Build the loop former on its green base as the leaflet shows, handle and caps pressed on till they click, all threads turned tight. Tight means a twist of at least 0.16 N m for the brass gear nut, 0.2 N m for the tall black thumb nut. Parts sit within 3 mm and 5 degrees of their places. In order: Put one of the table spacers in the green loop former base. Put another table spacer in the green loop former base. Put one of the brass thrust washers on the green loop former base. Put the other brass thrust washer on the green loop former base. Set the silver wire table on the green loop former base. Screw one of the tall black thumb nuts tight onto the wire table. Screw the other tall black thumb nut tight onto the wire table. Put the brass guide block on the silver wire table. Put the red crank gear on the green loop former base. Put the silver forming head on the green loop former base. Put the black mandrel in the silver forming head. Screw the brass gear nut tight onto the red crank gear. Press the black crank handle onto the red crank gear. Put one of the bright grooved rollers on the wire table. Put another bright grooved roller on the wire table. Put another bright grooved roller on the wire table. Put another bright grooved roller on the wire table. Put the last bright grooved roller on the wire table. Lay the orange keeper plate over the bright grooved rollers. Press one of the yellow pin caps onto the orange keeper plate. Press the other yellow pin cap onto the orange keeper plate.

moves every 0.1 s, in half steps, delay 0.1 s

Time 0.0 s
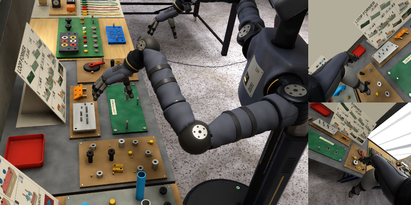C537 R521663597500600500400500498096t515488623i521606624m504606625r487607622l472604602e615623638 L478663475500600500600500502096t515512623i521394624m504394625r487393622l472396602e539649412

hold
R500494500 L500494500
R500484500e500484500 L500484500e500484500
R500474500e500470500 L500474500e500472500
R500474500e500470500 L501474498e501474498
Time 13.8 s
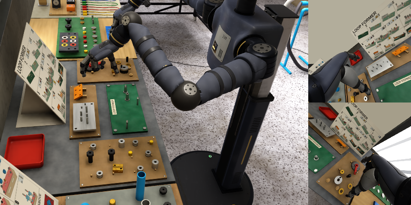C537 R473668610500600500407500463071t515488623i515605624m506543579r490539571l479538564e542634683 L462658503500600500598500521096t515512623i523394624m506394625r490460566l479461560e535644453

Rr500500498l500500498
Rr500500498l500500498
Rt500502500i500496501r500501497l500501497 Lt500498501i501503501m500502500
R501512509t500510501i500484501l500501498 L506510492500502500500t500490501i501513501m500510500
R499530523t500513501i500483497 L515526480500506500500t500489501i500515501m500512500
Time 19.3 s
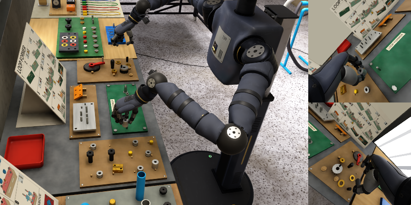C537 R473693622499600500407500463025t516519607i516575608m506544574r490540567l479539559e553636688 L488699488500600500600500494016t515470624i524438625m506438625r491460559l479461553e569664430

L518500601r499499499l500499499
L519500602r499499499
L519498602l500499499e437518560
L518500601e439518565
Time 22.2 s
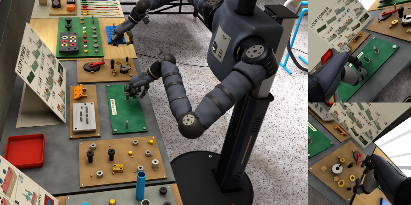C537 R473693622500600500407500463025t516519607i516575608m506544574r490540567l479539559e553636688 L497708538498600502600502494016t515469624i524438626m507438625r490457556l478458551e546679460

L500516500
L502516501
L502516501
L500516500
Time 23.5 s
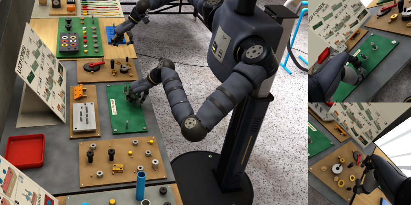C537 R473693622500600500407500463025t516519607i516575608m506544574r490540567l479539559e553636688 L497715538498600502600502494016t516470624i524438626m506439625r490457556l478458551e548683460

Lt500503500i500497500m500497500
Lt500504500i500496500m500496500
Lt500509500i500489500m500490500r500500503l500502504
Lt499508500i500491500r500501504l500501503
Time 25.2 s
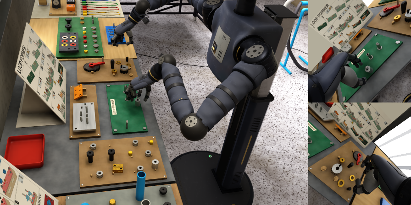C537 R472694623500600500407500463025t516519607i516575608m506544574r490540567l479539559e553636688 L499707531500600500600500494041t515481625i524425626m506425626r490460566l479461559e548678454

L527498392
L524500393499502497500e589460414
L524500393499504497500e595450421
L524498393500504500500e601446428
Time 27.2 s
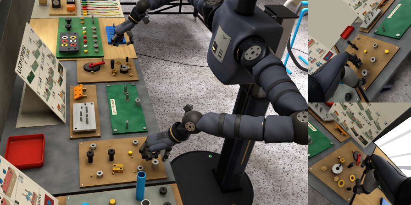C537 R473693622500600500407500463025t516519607i516575608m506544574r490540567l479539559e553636688 L517708448500600500599500486041t515481625i524425626m506425626r490460566l479461560e613639417

L500524500
L500524500
L500522500
L499518502
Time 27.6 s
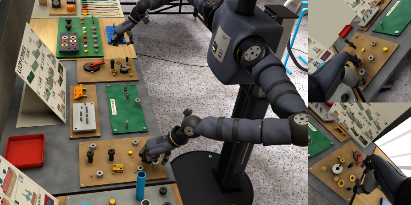C537 R473693622500600500407500463025t516519607i516575608m506544574r490540567l479539559e553636688 L517713448500600500599500485041t515481625i524425626m506425626r490460566l479461560e612640417

L500510500
hold
hold
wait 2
Lt500495500i500505500m500505500
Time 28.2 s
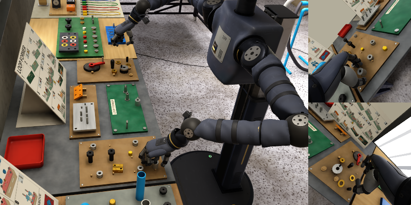C537 R473693622500600500407500463025t516519607i516575608m506544574r490540567l479539559e553636688 L517715448500600500599500485041t515481625i524425626m506425626r490460566l479461560e612641417

Lt500494500i500506500m500506500
Li500506500m500506500
Lt500495500i500506500m500506500
Lt500495500i500506500m500506500
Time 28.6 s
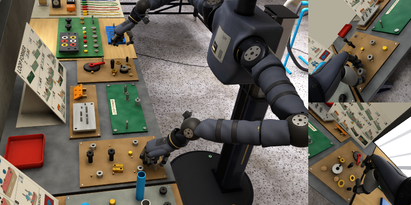C537 R473693622500600500407500463025t516519607i516575608m506544574r490540567l479539559e553636688 L517715448500600500599500485029t515476625i524432626m506432626r490460566l479461560e612641417

Li500506500m500506500
Lt500495500i500506500m500506500
Lt500495500i500506500m500506500
Lt500499499i499502499m500502499
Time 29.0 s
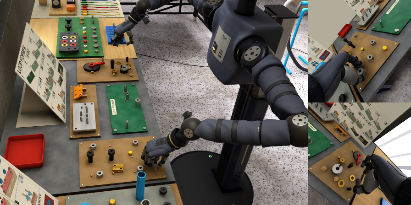C537 R473693622500600500407500463025t516519607i516575608m506544574r490540567l479539559e553636688 L517715448500600500599500485018t515472625i524438626m506438626r490460566l479461560e612641417

Lt500493498i499503499m500504498r500500499l500500499
Lt501487496i499505498m500505497r500500497l500500497
Lt501483496i499507498m500507497l501500497
L500496500t501485496r500500497
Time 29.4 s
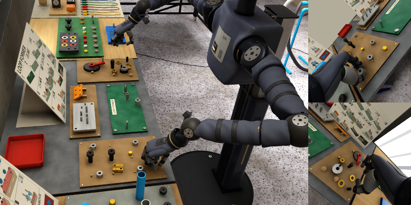C537 R473693622500600500407500463025t516519607i516575608m506544574r490540567l479539559e553636688 L517715448500600500599500485016t516471624i524439626m506439626r490460564l478460558e612641417

L499482502i498508498m500508497r500500497l501499498
L498462504l500500498
L492444514r500500497l500500498
L483434530r500500497l500500498
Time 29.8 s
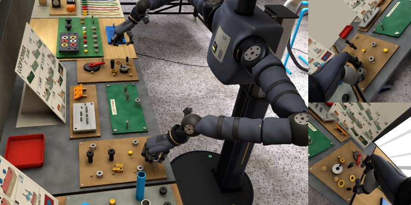C537 R473693622500600500407500463025t516519607i516575608m506544574r490540567l479539559e553636688 L517710449500600500599500485016t516470624i524439626m506439626r490460561l479460555e612640417

L468444554
L455464574i499508497r500499497l500499498
L448482586e415554505
L447492588e406554512
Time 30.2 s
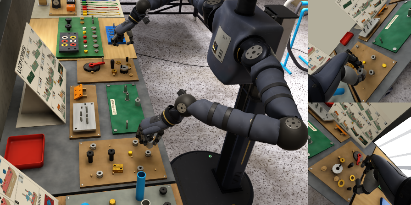C537 R473693622499600500407500463025t516519607i516575608m506544574r490540567l479539559e553636688 L509700461500600500599500485016t516470624i524440626m506439626r490459558l479459553e605645417

L448498591t500485496r499499499l500499499e403554519
L448500591
L450500587
L451502584r500499499l500500499
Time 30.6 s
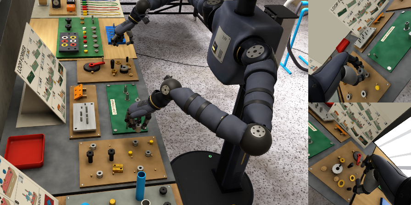C537 R473693622500600500407500463025t516519607i516575608m506544574r490540567l479539559e553636688 L498699481500600500599500485016t515470625i524440626m506439626r490458557l478458552e585656421

L458504573502500501500
L465506561
L476510542503500503500
L485512526503500503500
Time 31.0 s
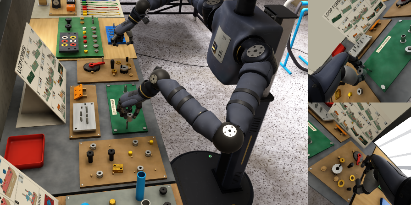C537 R473693622500600500407500463025t516519607i516575608m506544574r490540567l479539559e553636688 L490700495500600501599500485016t515470625i524440626m506439626r490458556l478458551e568664430

L495508511
hold
hold
L500500500
hold
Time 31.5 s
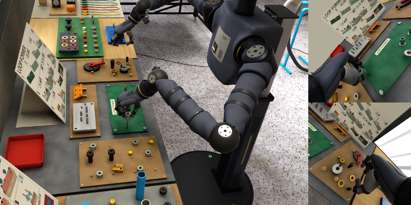C537 R473693622500600500407500463025t516519607i516575608m506544574r490540567l479539559e553636688 L489702498499600502599501485016t515470625i524440626m506439626r490458556l478458551e566666432

L498504499
L496506500
L497508501498500499500
L500506500
L500506500
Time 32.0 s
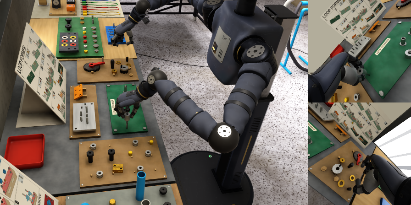C537 R473693622500600500407500463025t516519607i516575608m506544574r490540567l479539559e553636688 L488703498499600502599501485016t515470625i524440626m506439626r490458556l478458551e565666433

L500506500
L500506500
L500506500
L500506500
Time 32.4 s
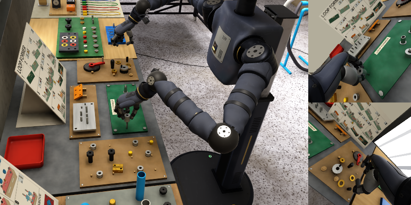C537 R473693622500600500407500463025t516519607i516575608m506544574r490540567l479539559e553636688 L488704498499600501599501485016t515470625i524440626m506439626r490458556l478458551e566667433

L500508500
L500512500
L500516500
L500516500
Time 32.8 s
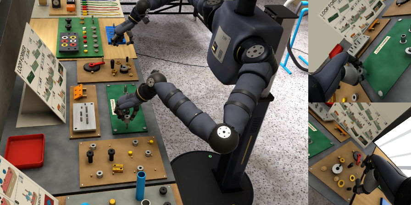C537 R473693622500600500407500463025t516519607i516575608m506544574r490540567l479539559e553636688 L488706498499600501599501485016t515470625i524440626m506439626r490458556l478458551e566668433

L500516500
L500516500
L500516500
L500516500e503500499
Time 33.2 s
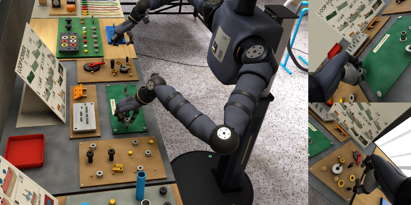C537 R473693622500600500407500463025t516519607i516575608m506544574r490540567l479539559e553636688 L488710498499600501599501485016t515471625i524440625m506439626r490458556l478458551e567669433

L500516500
L500516500t502485496i498507498r500499500
L500518500
L500512500
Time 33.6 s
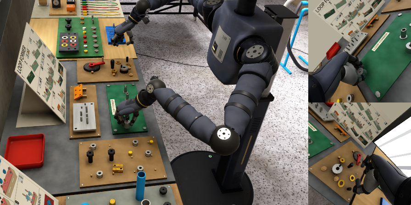C537 R473693622500600500407500463025t516519607i516575608m506544574r490540567l479539559e553636688 L488713498499600501599501485016t515471625i524440625m506439626r490457556l478458551e567670433

L500506500
L500502500
L500502500
hold
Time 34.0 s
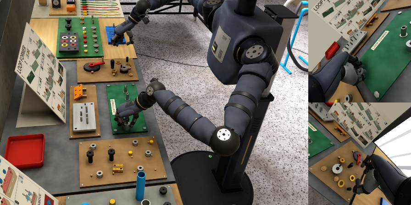C537 R473693622500600500407500463025t516519607i516575608m506544574r490540567l479539559e553636688 L488715498499600501599501485016t516471625i524440626m506440626r490457556l478458551e568670434

hold
R509516499500494500500 Lt500492498i499504499m500503499
R517534501500488500500 Lt499500500i500501500m500501500
R527552503500482500500 Lt500502500i500498500m500498500
R530562502500480500500 L500498500500498500500t500503500i500497500m500497500
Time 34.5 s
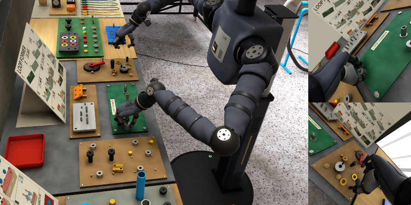C537 R475698622500600500409500458025t516519607i516575608m506544574r490540567l479539559e554636688 L488715498499600501599501485018t516472625i524439626m506439626r490457556l478458551e568670434

R526566500500484500500 L500480500498500499500t500503500i500496500m500496500
R517564501500488500500 L498454499t500506500i500491500m500491500r500501502l500501501
R509554499 L497430492498500499500i500491499m500491499r500500504l501503503
R504540500 L496416483499498497500r500501504l501502505
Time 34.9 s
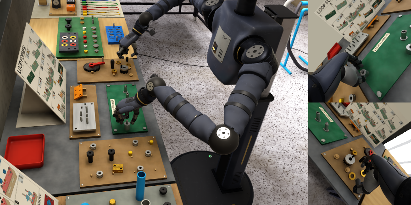C537 R480712622500600500415500448025t516519607i516575608m506544574r490540567l479539559e555637688 L488709497499600501599501485029t516477625i524432626m506432626r490457557l478459551e566669433

R502520501 L489416460501496498500t499501500r500503504
R501506498 L483428438500494500500i500499500r500503504
R501500498500498500500 L479452417500492500500r500501504l500499503
L475476407500492500500r500499503e527472477
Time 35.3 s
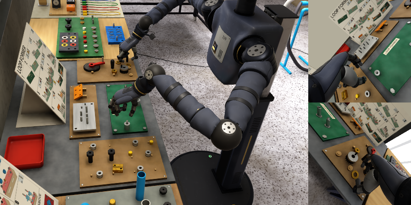C537 R480716622500600500415500448025t516519607i516575608m506544574r490540567l479539559e554638688 L485692488500600500599500489036t515479625i524428625m506428625r490460562l478461556e566661430

R500498500500500500500 L471492400500492500500r500500502l500500502e528476480
L472498399500490500500r500500502l500500501
L472500399500490500500
L473502401500492500500l501500501
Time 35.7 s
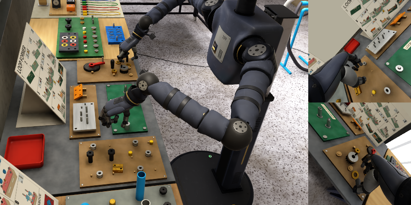C537 R480716622500600500415500447025t516519607i516575608m506544574r490540567l479539559e554638688 L479691467500600500600500495036t515479625i524427625m506427625r490460566l478460558e572656426

L475502407500492500500
L477504416499492502500
L482510436499494502500l500501501
L487514453498496499500
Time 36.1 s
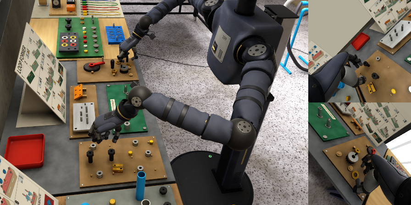C537 R480716622500600500415500447025t516519607i516575608m506544574r490540567l479539559e554638688 L473691448500600501600500501036t515479625i524427625m506427625r490460566l479460559e574655425

L493510475
L497504492499498502500
hold
hold
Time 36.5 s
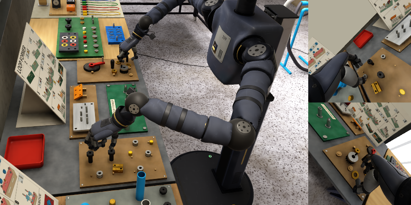C537 R480716622500600500415500447025t516519607i516575608m506544574r490540567l479539559e554638688 L472693443500600500600500503036t515479625i524427625m506427625r490460566l479461560e573655425

R501510503
R501522503
R499526502
R500526500
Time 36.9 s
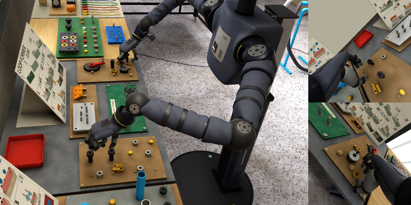C537 R480718622500600500415500447025t516519607i516575608m506544574r490540567l479539559e553638688 L472693443500600500600500503036t515479625i524427625m506427625r490460566l479461560e574655425

R500524500
R500518500
R500508500
R502504501
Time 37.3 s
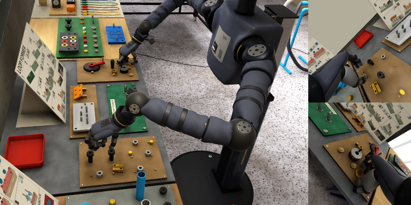C537 R480723622500600500415499447024t516519606i516575607m506544574r490540567l479539559e552640687 L472693443500600500600500503036t515479625i524427625m506427625r490460566l479461560e574655425

Rt501500500
hold
Rt501503500i500496501
Rt500504500
Ri500495500
Ri501495500
Rt500503500i500495500
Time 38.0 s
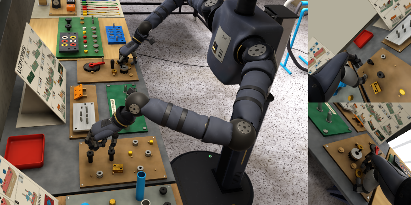C537 R480723622499600499415499447019t517523606i517571607m506544574r490540567l479539559e552640687 L472693443500600500600500503036t515479625i524427625m506427625r490460566l479461560e574655425

Ri500496500
Rt501503500i501496500
Rt500498500i500498500
Rt500500499r500500499
